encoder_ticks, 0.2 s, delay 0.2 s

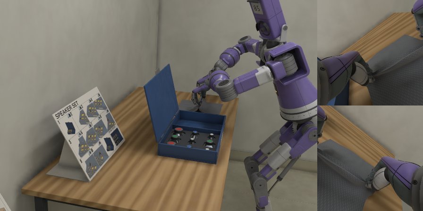R joints 118 83 -120 130 29 -56 83, 423 -315 63, 0 0 -100, 98 -19 0, 0, tips 15 36 125, 20 50 125, 4 52 126, -12 47 121. L joints 90 8 -87 102 26 -89 80, 460 -118 62, 0 0 -100, -98 19 0, 0, tips 15 -36 125, 20 -50 125, 4 -50 125, -12 -47 122. Torso joints 410. Base. Camera 648 2037 771, 2 -95 -32, -100 -4 4
3389,2990,680,3532,2379,1412,2990,0,15,36,125,20,50,125,4,52,126,-12,47,121,3072,2135,1056,3210,2344,1039,2963,0,15,-36,125,20,-50,125,4,-50,125,-12,-47,122,410,0,0,2048

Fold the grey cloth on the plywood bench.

3486,3035,746,3603,2577,1298,2875,0,19,67,111,18,31,116,5,41,120,-12,47,121,3134,2140,1123,3273,2468,948,2951,0,18,-66,112,19,-32,117,5,-42,121,-12,-48,122,410,0,0,2048
